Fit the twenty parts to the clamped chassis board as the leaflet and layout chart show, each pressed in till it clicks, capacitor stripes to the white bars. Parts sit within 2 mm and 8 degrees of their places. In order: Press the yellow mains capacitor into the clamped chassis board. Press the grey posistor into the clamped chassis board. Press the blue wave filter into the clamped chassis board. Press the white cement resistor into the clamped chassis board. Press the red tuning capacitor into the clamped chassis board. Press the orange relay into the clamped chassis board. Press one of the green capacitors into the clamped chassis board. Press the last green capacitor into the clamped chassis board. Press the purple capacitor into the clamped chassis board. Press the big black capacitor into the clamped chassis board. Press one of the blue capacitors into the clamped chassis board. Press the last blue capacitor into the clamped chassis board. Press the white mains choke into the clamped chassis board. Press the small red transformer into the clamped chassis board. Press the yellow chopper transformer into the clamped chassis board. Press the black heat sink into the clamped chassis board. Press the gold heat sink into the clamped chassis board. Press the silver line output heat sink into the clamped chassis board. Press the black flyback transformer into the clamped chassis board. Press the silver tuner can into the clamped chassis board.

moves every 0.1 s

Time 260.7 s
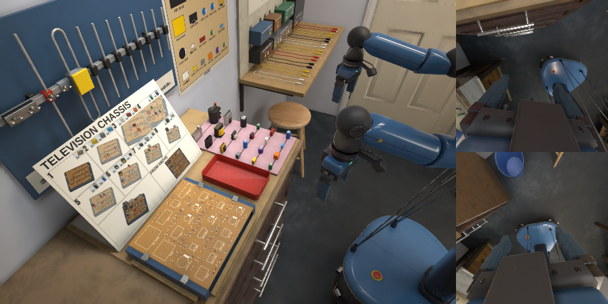C543 R606658495500600500574500567094e679610465 L564658379500600500574500567094e641623375

L500500500500500500460
R504498501 L498495505501499501460
R510494503501500501500 L495487514502497503460
R519490507503500503500 L491481526504495505500
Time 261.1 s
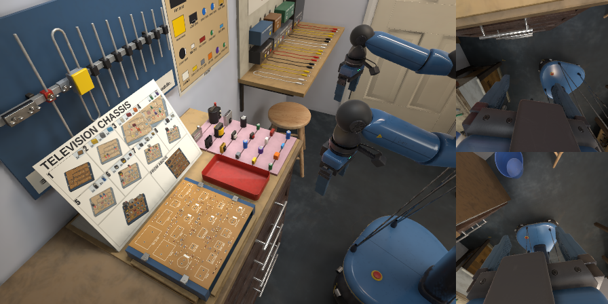C543 R608657495499600501574500567094e681611464 L563655382498600501572501569090e640623375

R529487511505500504500 L487478537507493507460
R537486514506500505500 L485481542508491509460
R543488516506500506500 L485489544508490509469
R545491516506500507500 L486494538507492508500
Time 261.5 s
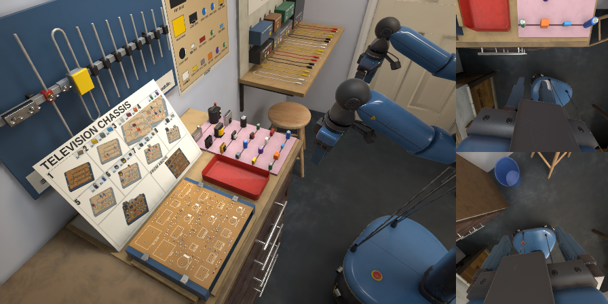C543 R626650501490599510574500567094e696618461 L557648401484598512562501579030e637622376

R546494516507500506500 L489497528505494506500
R543496516507500505500 L493499516504497504500
R538498514506500505500 L497500506502499502500
R530499510505500504500
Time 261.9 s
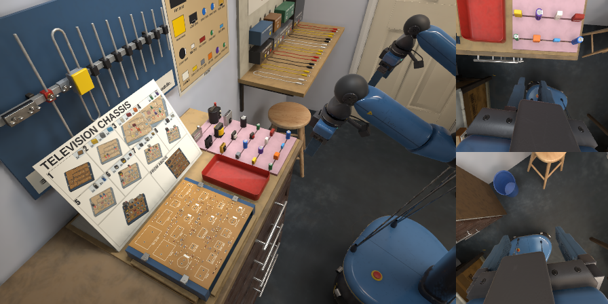C543 R644649507482596519574500567094e713622454 L555647407479597515558500581030e637622377

R521499507503500503500
R511500504
R504501502501500500500
R500500501
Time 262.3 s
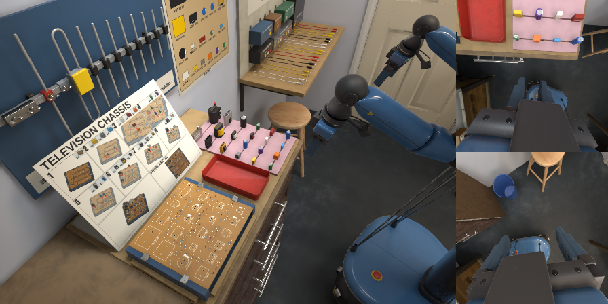C543 R648649508480596522574500568094e719622450 L555647407479597515558500581030e637622377

hold
hold
B502501501
B507505503
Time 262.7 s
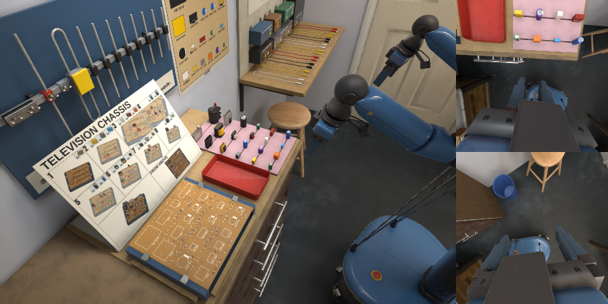C543 R647649508480595522574500568094e718623450 L554647407479597515558500581030e637622377

B513510506
B520515509
B526520512
B530523514
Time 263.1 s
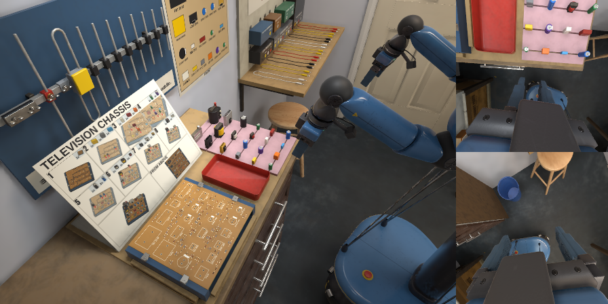C543 R632649509479595521571500570094e707622453 L542647405478596514556500583030e627622377

B533525516
B535527517
B535528517
B534526516
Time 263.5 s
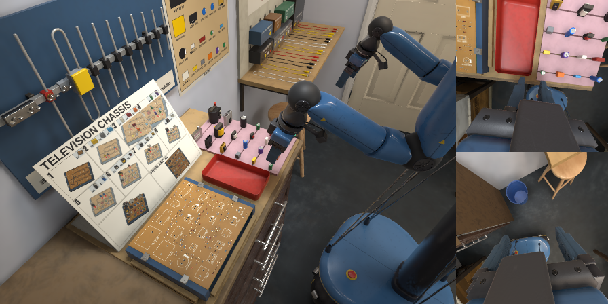C543 R607649509478596520568500573094e685622456 L523647400478597513552500586030e609622377

B532524515
B530523514
B525520512
B520515510
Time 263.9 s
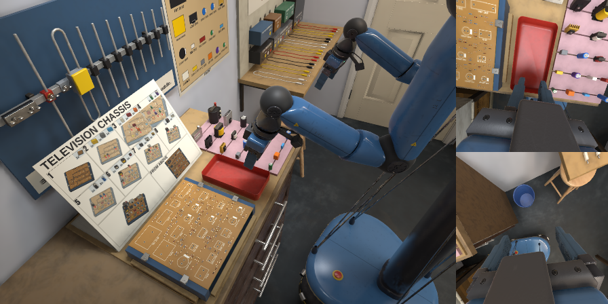C543 R587649508478596519565500576094e666622459 L507648396477597512548500588030e594622376

B513510507
B507505503
hold
hold
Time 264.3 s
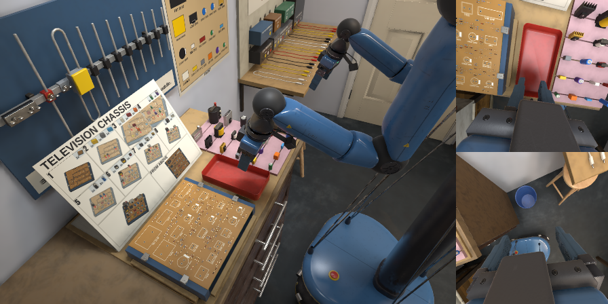C543 R583649507478596519564500577094e661622459 L504647395477597512547500588030e590622376

hold
L500500500
hold
hold
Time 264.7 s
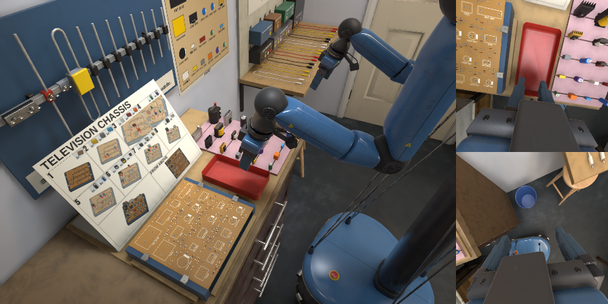C543 R583649507477596519564500577094e661622459 L504647395477597512547500588030e590622375

hold
hold
L502498501
L502496504
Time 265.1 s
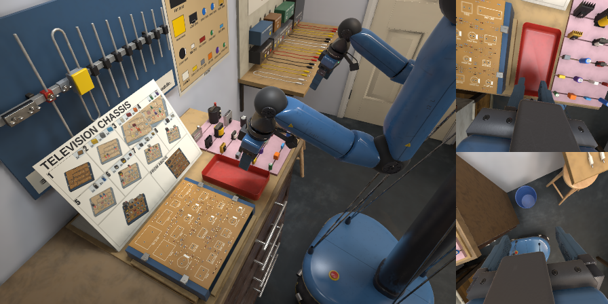C543 R584649507477596519564500577094e661622459 L505647395477597512547500588030e590622375

L502494508
L503496515
L506502521
L508512527
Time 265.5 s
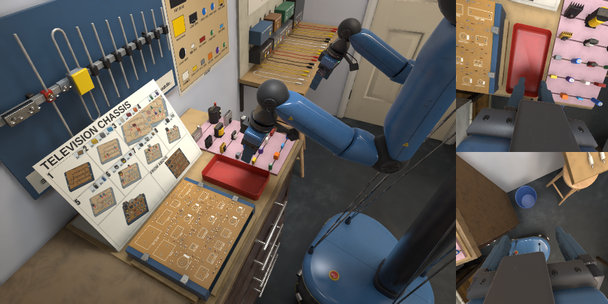C543 R583649507477596519564500577094e661622459 L507647403477597512547500588030e590622376

L509520530
L509524529
L508525526
L506524521
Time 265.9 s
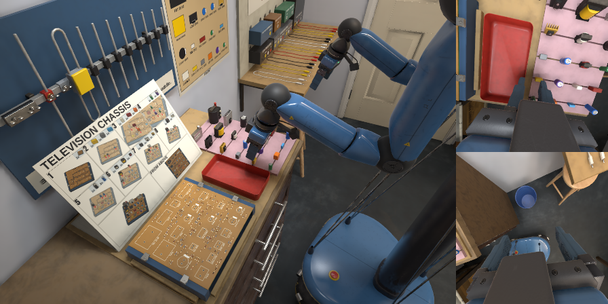C543 R584649507477596519564500577094e661622459 L511657415477597512547501588030e593623375

L505522515
L503516510
L502510506
L501505502
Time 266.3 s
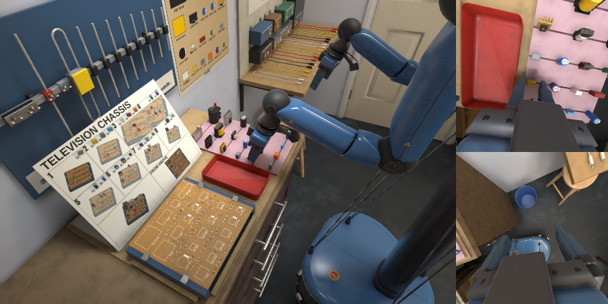C543 R583649507477596519564500577094e661622459 L512664419477597512547500588030e595623375

hold
hold
hold
L500504500
L499509500
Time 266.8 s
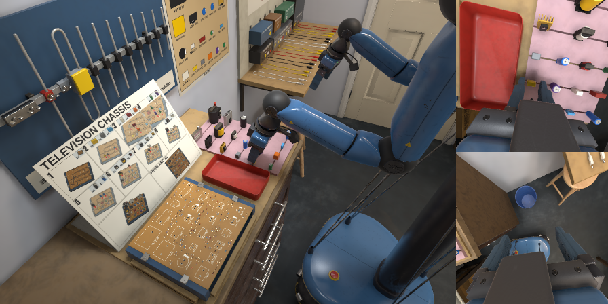C543 R583649507477596519564500577094e661622459 L512665419477597512547500588030e595623375

L499511500
L500509500
L501506500
hold
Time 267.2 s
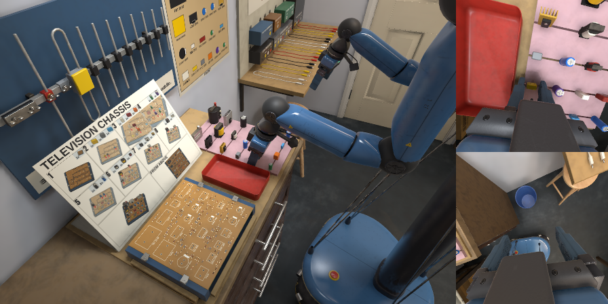C543 R583649507477596519564500577094e661622459 L512669419477597512547500588030e595623375

hold
hold
L500499500500500500470
hold
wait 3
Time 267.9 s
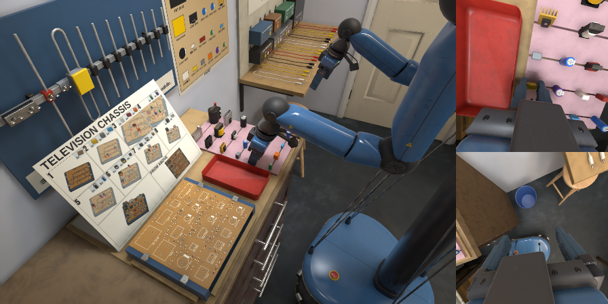C543 R583649507477596519564500577094e661622459 L512669419477597512547500588020e595623375

hold
hold
hold
L500497500
L500492500
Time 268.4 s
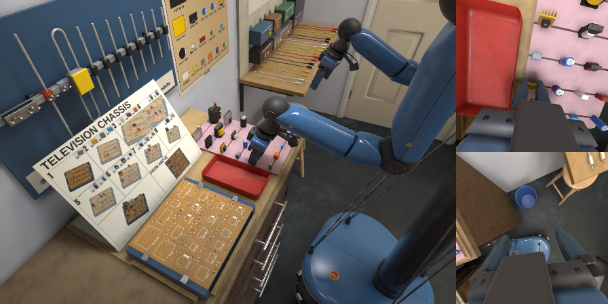C543 R583649507477596519564500577094e661622459 L512668419477597512547500588019e595623375

L499484496
L497476490
L494472482
L491473473
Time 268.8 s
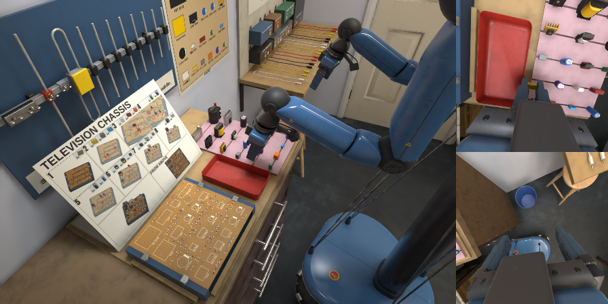C543 R584649507477596519564500577094e661622459 L510657413477596513547500588019e594623375

L488478465
L485484458
L484490453
L484495452
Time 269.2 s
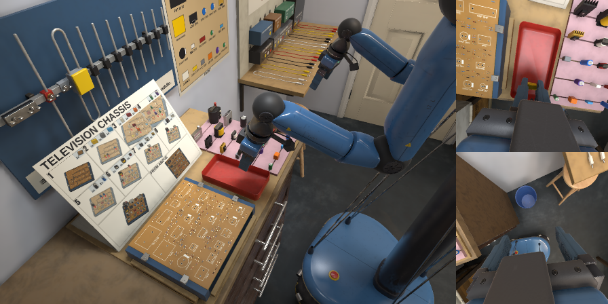C543 R583649507477596519564500577094e661622459 L503651394477597513547499588019e591622375

L484499452
L484500452
L485501452
L484500453
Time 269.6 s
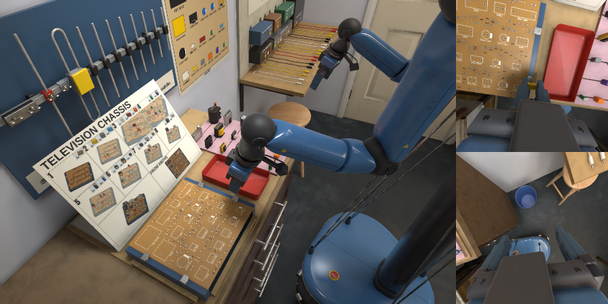C543 R584649507477596519564500577094e661622459 L495651374477597513547499588019e584622374

L484500452
L484500452
L484501453
L484504453
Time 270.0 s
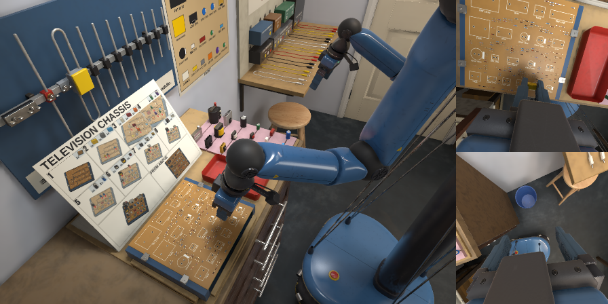C543 R583649507477596519564500577094e661622459 L488651356477597513548500588019e575620369

L485507454
L486509458
L488511465
L491511473
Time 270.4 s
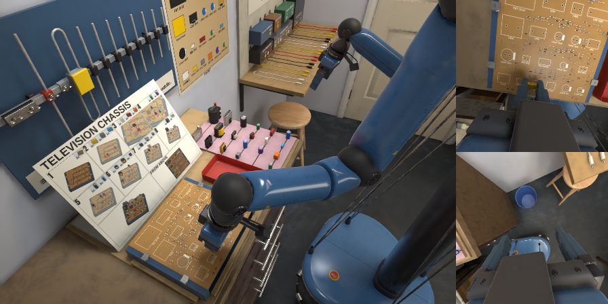C543 R583649507477596519564500577094e661622459 L481656336477597513547500588019e566617362

L494510481
L496507489
L499504495
hold
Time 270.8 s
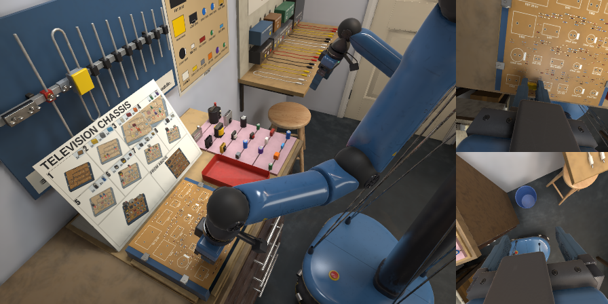C543 R583649507477596519564500577094e661622459 L480659332477597512547500588019e564616359

hold
hold
L499500500
L499502499
L500503499
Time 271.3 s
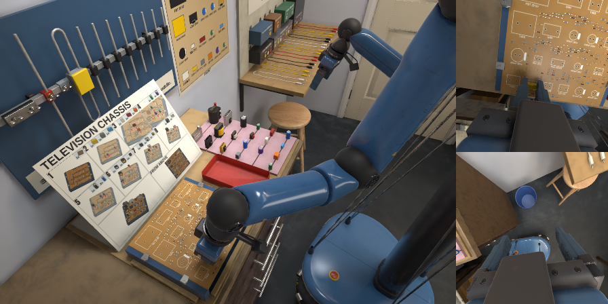C543 R583649507477596519564500577094e661622459 L479659331477597512547500588019e564615359

L500504500
L500505501
L501508501
L501510500
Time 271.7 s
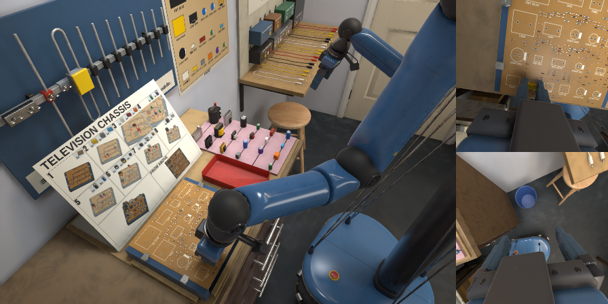C543 R584649508477595519564500577094e661622459 L480660331476596512547501588019e564615359

L500512500
L500511500
L500508500
L500503500
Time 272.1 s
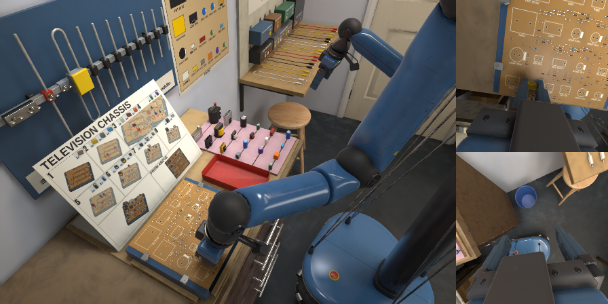C543 R584649508477596519564500577094e661622459 L480661332476596512547500588019e564616359

L500499500
L500498500
hold
hold
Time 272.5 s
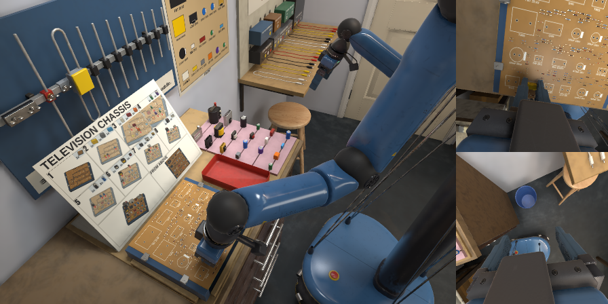C543 R583649507477596519564500577094e661623459 L479661332477597512547500588019e564616359

L500498500500500500510
L500498500500500500509
hold
hold
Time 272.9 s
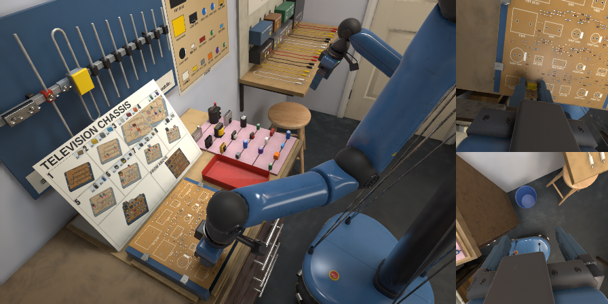C543 R583649507477596519564500577094e661622459 L479661331477597512547500588028e564616359

hold
hold
hold
L500497500
L500493500
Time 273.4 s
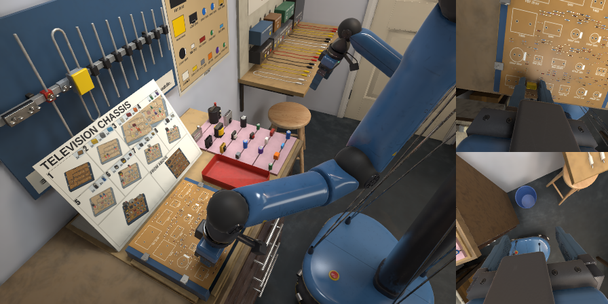C543 R583649507477596519564500577094e661622459 L479660332477597512547500588028e564615359

L500488500
L501485501
L502484506
L502486514
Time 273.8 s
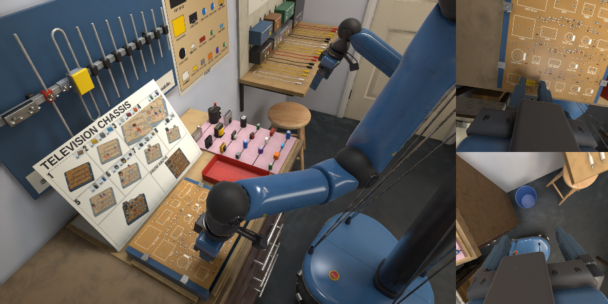C543 R583649507477596519564500577094e661622459 L480654333477597512547500588028e563615359

L504489525
L506492534
L507496542
L508499549
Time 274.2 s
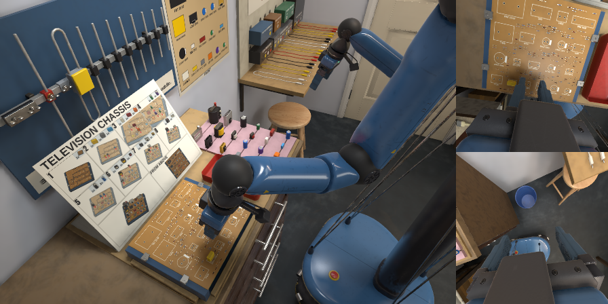C543 R583649507477596519564500577094e661622459 L482651344477597512547500588028e568618365

L509500551
L509500551
L508500551
L508500551
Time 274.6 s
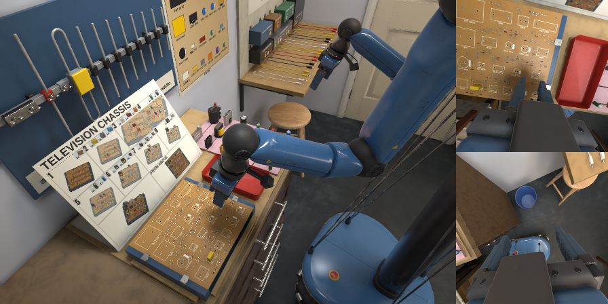C543 R584649507477596519564500577094e661622459 L487651369477597512547501588028e575620372

L509500550
L509500550
L508500551
L508500551
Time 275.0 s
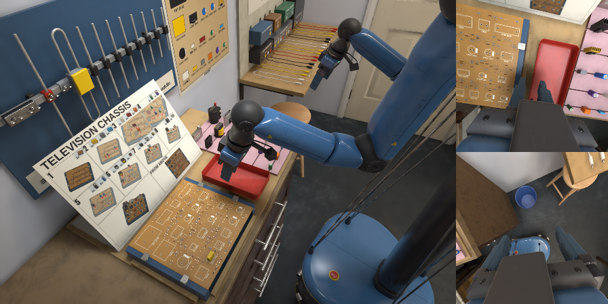C543 R583649507477596519564500577094e661622459 L491651388477597512547501588028e580621376

L508500551
L508501550
L508506547
L507513542
